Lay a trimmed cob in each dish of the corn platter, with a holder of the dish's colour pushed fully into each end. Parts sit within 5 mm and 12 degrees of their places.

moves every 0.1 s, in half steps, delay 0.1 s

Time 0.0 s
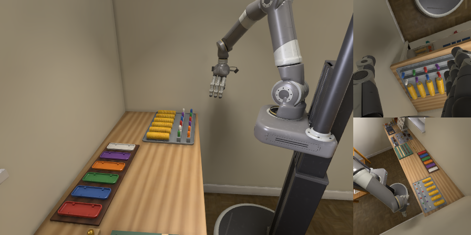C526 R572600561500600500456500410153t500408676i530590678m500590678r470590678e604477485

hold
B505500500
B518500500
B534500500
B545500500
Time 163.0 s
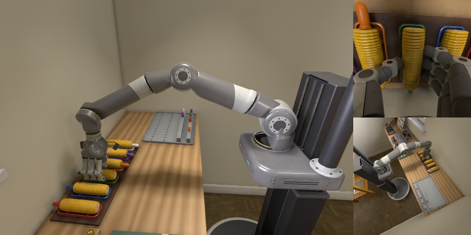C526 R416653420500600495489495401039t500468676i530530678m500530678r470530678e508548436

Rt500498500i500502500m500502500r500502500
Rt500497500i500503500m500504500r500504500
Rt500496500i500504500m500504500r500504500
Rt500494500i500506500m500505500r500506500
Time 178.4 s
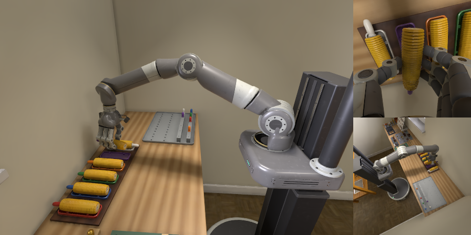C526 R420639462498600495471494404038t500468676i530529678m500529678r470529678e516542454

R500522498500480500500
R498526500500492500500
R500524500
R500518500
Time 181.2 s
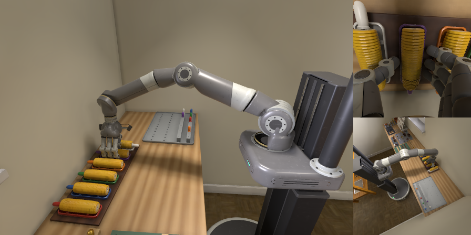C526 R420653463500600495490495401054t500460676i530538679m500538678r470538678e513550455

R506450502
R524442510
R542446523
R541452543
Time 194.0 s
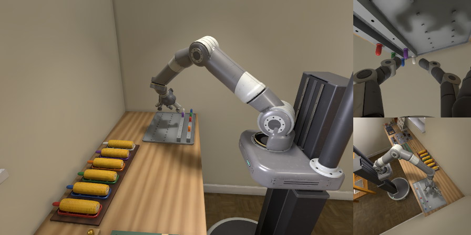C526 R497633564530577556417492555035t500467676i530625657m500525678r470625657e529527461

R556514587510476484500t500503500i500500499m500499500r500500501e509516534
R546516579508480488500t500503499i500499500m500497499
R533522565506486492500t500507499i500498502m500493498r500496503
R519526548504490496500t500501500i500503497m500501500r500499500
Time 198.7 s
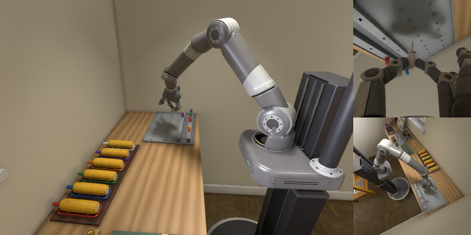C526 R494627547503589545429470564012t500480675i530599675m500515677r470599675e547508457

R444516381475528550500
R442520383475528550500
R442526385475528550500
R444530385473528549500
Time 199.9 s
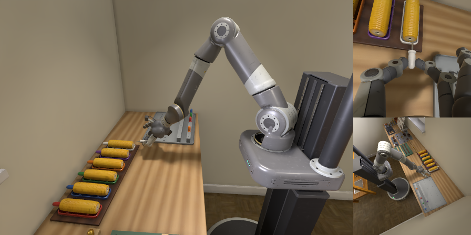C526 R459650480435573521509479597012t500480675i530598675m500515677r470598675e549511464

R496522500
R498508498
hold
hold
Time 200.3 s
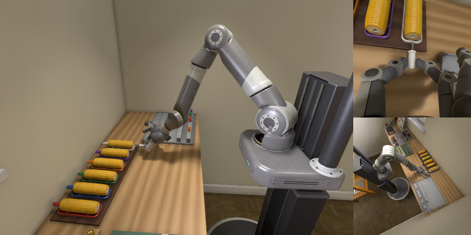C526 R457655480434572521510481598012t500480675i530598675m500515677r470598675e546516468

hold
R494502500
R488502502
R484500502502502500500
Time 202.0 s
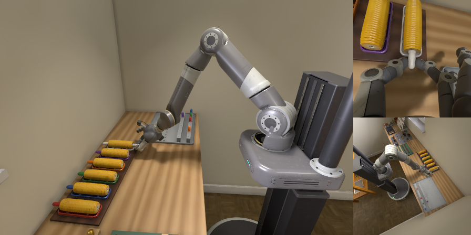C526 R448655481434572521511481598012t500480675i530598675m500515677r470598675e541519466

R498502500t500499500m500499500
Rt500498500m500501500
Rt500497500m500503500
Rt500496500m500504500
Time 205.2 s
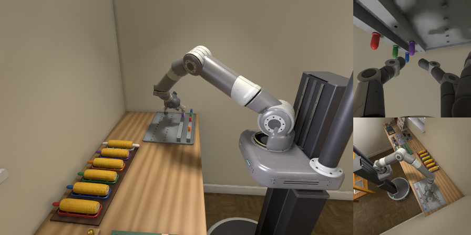C526 R506640572543569559419500559027t500473676i530618663m500524678r470622659e524537464

Ri500505496
Ri500505496
Ri500504496
R500502500
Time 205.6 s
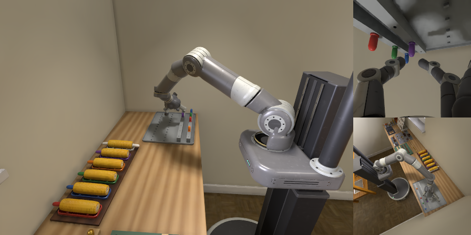C526 R507641573543568559419500558027t500473676i530622659m500524678r470622659e523538464

R502506504
R506512506
R510520510
R512526514
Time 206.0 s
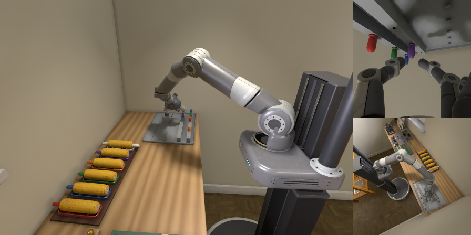C526 R508643574543568559419500558027t500473676i530624657m500524678r470622659e523539465

R512528516
R510524514t500505500m500497501r500503497
R508518510t500506500m500496501
R504510506t500506499m500495500
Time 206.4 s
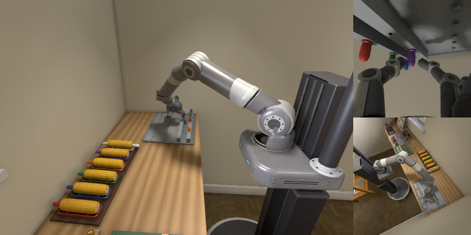C526 R510648577543568559419500559024t500475676i530625657m500522678r470622660e523543468

R502504502t500506500m500494500r500503497
Rt500506500m500494500
Rt500505500m500494500
Rt500502499i500499501m500495498r500503497
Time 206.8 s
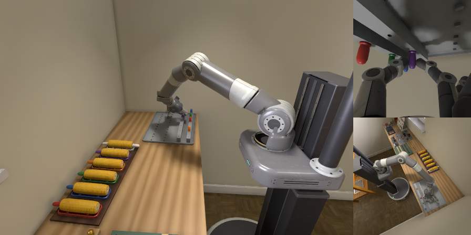C526 R510649577543568559419500558014t500481676i530625657m500518679r470621660e523544468

R500498500t500505497i500495505m500490495r500500499
R500490500t500509496i500493506m500485493r500496503
R500476500i500493506r500494505
R500454500t500510496i500492506m500485494r500495504
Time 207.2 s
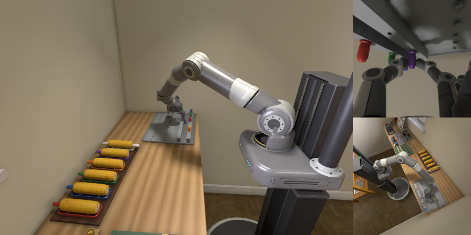C526 R510648577543568559419500558012t500481676i530619662m500516678r470615665e523543468

R498438494500500502500i500492506r500496503
R489446460498502506500i500492506e519446474
R478462422496506512500i500492505r500497502
R466476397496508520500i500493504
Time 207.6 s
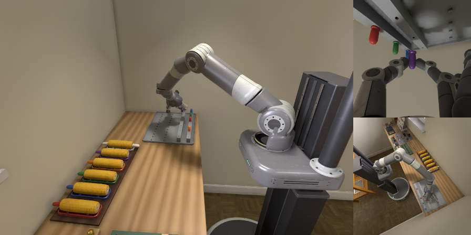C526 R509637571540570558419498559011t500482676i530610669m500516678r470610669e526534465

R458488391493510526500
R458496391489514534500i500494503r500499501
R456500391487518542500i500494503r500498501
R456502389485518544500i500494503r500499500
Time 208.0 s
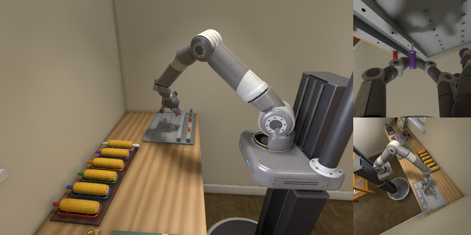C526 R499634548528581551427483566011t500482676i530602673m500516678r470609670e531520454

R454504389485516546500i500495502
R452508391487518546500i500495502
R452510391485518546500
R452512391485516546500
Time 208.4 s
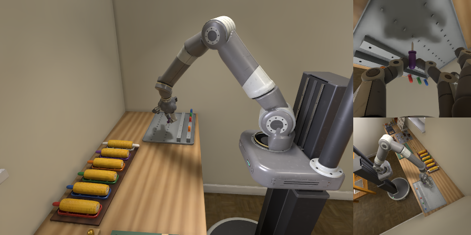C526 R489636523504591541445468577011t500482676i530596676m500516678r470602674e540508446

R454512393487516546500
R452516391487516546500
R450518393485516546500
R452520395485516546500
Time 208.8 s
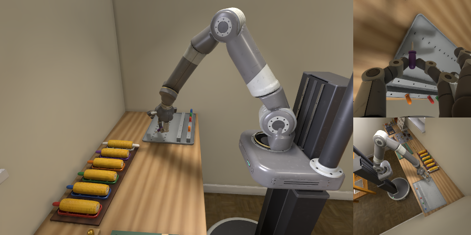C526 R478639499477591533467460586011t500482676i530595676m500516678r470602674e546502438

R452522395487516546500
R450528393487516546500
R450530395487516544500e459522443
R454532409489514540500e453530447
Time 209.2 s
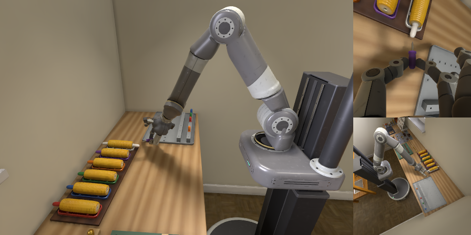C526 R466644475451582529492462592011t500482676i530595676m500516678r470602674e543502427

R460534421491512534500e449538457
R467538445494508524500e451542473
R473540467496504516500
R482532488498502510500
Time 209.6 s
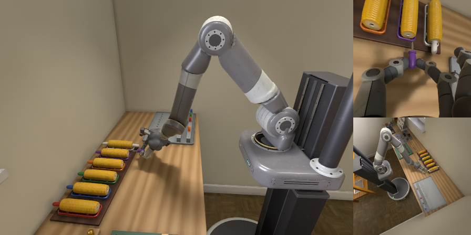C526 R458651460436571529508468594011t500482676i530595676m500516678r470602674e533510417

R490520496
R496510498
hold
hold
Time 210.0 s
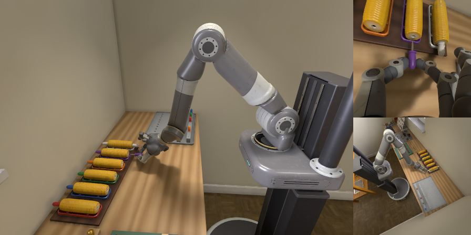C526 R455655459434569529509469595011t500482676i530595676m500516678r470602674e528515417

hold
hold
R500500502
hold
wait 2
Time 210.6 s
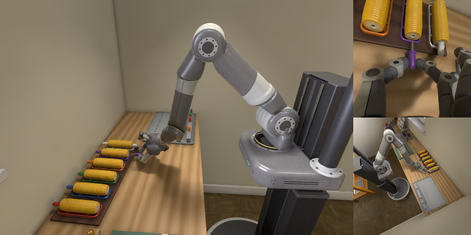C526 R455655459434570529509469595011t500482676i530595676m500516678r470602674e528515417

R494498500
R488498500
R484500502
R482500502
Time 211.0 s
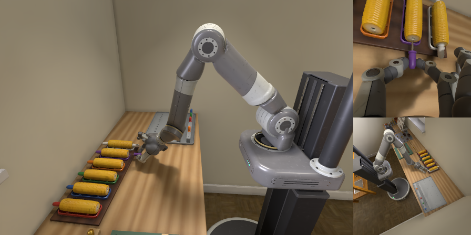C526 R454655459434569529509469595011t500482676i530595676m500516678r470602674e527515417

R480500502
R478498502
R480500504
R482500504
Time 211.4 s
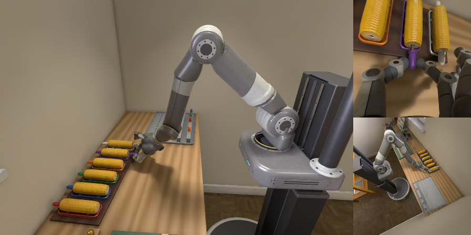C526 R449655460434570529509469595011t500482676i530595676m500516678r470602674e526516417

R484500502
R488500500
R492500500
R496500502
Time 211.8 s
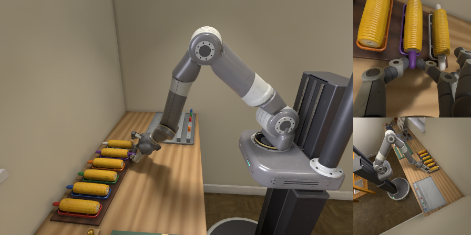C526 R446655460434570529509469595011t500482676i530595676m500516678r470602674e525517417

hold
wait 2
R498500500t500505498m500492497r500503498
Rt500499500m500499500r500501500
Rt500498500m500501500
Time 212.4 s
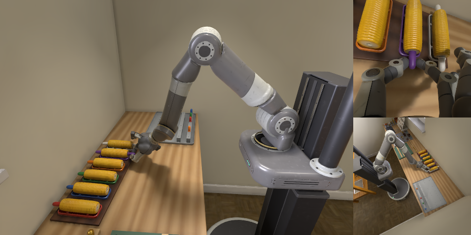C526 R445655460434570529509469595012t500482676i530595676m500517678r470601675e525517417

Rt500497500m500502500r500501499
Rt500497500m500504500
Rt500494500i500509496m500506500r500507496
Rt500495500i500517491r500515490
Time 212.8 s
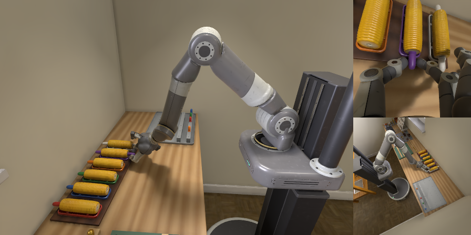C526 R445655460434570529509469595019t500478676i530595676m500520678r470602674e525517417

Ri500517490r500517488
Ri500516489r500514490
R502498500i500514490r500508493
R504490498i500511492r500505495
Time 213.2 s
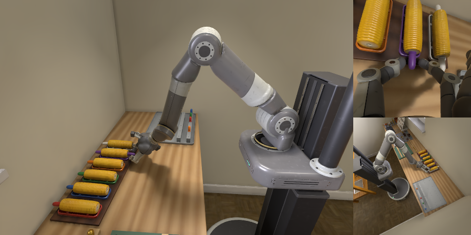C526 R445655460434570529509469595027t500474676i530616664m500524678r470620661e525517417

R508478496r500505496
R514464494i500502498r500505496
R528454509500500496500
R545452537502496490500i500503497r500503497
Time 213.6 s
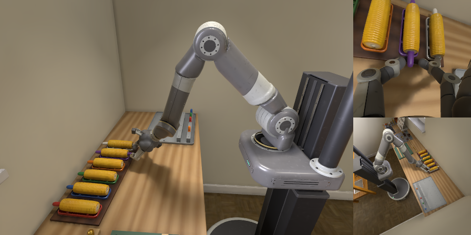C526 R448649459435570529509469595027t500474676i530622659m500524678r470622659e529513416

R559456569506492482500r500502498
R570464591511490470500
R574470602515486460500
R576476604517484452500
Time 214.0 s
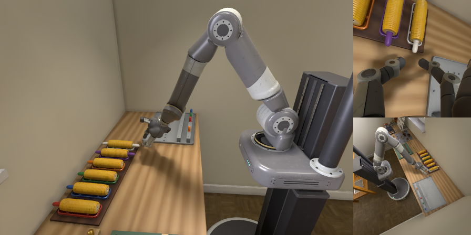C526 R462640475445578530497462592027t500474676i530622659m500524678r470624657e541503424

R574480606517482448500
R572484607519482446500
R574486610519482446500e501504534
R572488607519482446500
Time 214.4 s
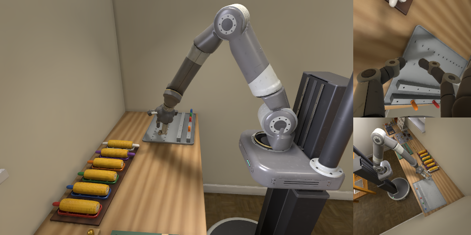C526 R479637499473589536468456584027t500474676i530622659m500524678r470625657e548500433

R572490611519482448500
R570494607519482448500
R570498607521482446500
R568500607521482446500
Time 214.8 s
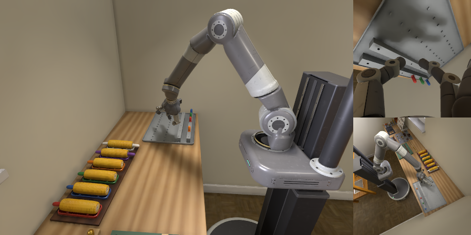C526 R496635523502588547440463572027t500474676i530622659m500524678r470625657e544503440

R568504609521482446500
R568508611521482448500
R562512609521482450500
R556514603519482452500
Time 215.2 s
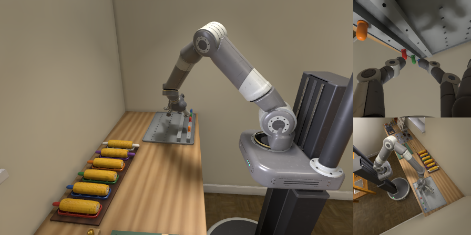C526 R512635548527575561420482558027t500474676i530622659m500524678r470625657e533514444

R546520589517484460500e447574525
R533526573513488472500e459568525
R521526552508492482500
R509524530
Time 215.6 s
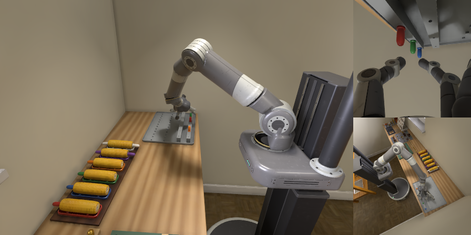C526 R521639567538560570413499549027t500474676i530622659m500524678r470625657e522529450

R504516512
R504508504502500500500
hold
R498500500
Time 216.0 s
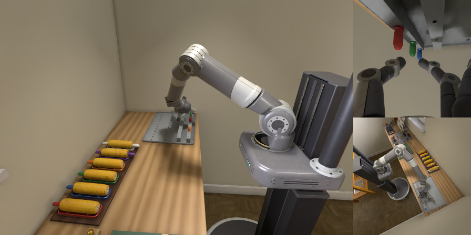C526 R523642569539558572412500548027t500474676i530622659m500524678r470625657e519534452

hold
R500502502
R502508506
R504516512
R508522518
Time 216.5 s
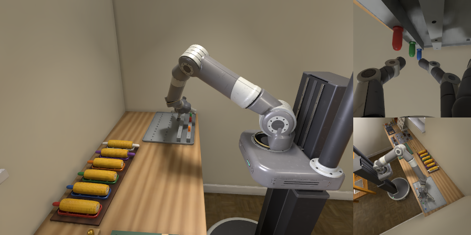C526 R523643570539558572412500548027t500474676i530622659m500524678r470625657e519535452

R510524518
R510524518
R508520514t500505500i500503498m500494500
R506512510
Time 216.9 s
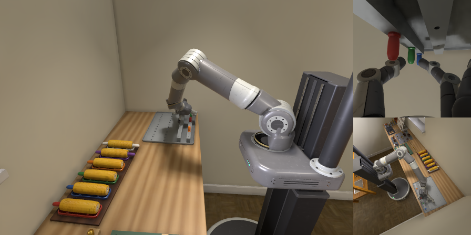C526 R524648574539558572412500548027t500474676i530622659m500524678r470625657e518540456

R502506504t500505500m500494500
R502502502t500505500m500494500
Rt500505500m500494500
Rt500501500m500498499
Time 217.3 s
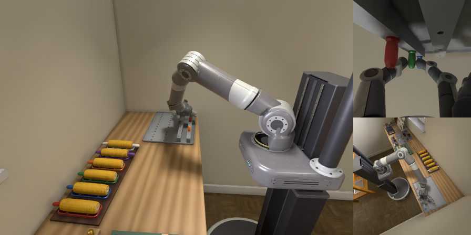C526 R525650576539558572412500548015t500479676i530624657m500517679r470625657e518542457

Rt500503499i500498502m500494497r500498501
Rt500506497i500494506m500488495r500493506
Rt500509496i500493506m500485494r500493506
R498500498i500492506r500492506
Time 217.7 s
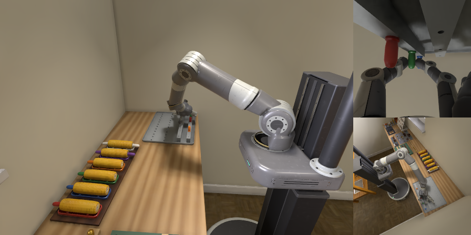C526 R525650576539558572412500548012t500480676i530623659m500516678r470622659e518542457

Rt500509497i500492506m500485494r500492506
Ri500492506r500492506
Ri500492505r500492505
Ri500492505r500492505
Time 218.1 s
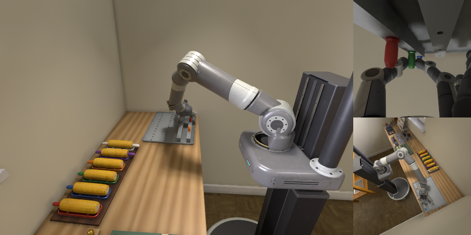C526 R525650575539558572412500548011t500481675i530613667m500515678r470612667e518542457

Ri500492505r500492505
R498492498i500492505r500492505
R500482498
R500468500
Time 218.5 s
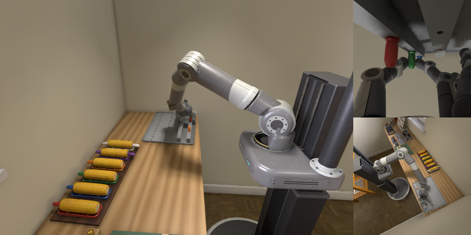C526 R525649575539558572412500548011t500481675i530603673m500515678r470602673e518541457

R500454500
R500434500
R498424492
R491436460498502504500
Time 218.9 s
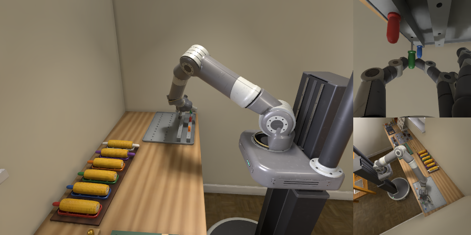C526 R525639575539558572412500547011t500481676i530599675m500515678r470599675e521534455

R480456422496504508500
R466470397496508512500
R456482389494510516500
R454490387492512522500e533450455
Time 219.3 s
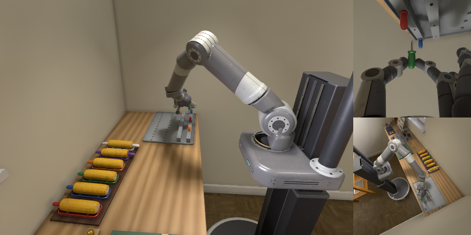C526 R520628560537562570413495550011t500481676i530599675m500515678r470599675e527521445

R454494387489514526500e539450463
R452496389487516530500
R450500389487518532500
R450504389485518532500
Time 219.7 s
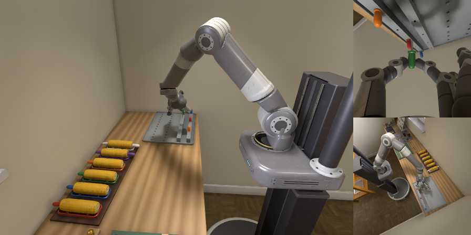C526 R510626535530573562420483558011t500481676i530599675m500515678r470599675e535510435

R450504387485516534500
R450504389485516534500
R450508389485518534500
R448510391485518534500
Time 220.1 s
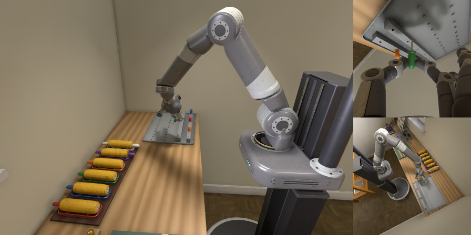C526 R499627511517584551434471569011t500481676i530599675m500515678r470599675e543502428

R450510391485516534500
R450510391487516534500
R450512391487516534500
R448514391485516534500
